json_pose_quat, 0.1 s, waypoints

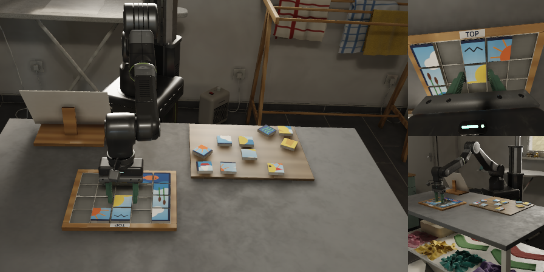R 708 268 29, 0 0 -100, 38 -92 0, 55. Base. Camera 1543 731 862, -80 -24 -55, -32 94 6
{"arm": {"position": [0.708, 0.268, 0.029], "rotation": [0.001, -0.981, -0.194, -0.001], "gripper": 0.055}, "base": [0.000, 0.000, 0.000]}

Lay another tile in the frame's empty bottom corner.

{"arm": {"position": [0.696, 0.273, 0.058], "rotation": [-0.001, -0.982, -0.190, 0.001], "gripper": 0.054}}
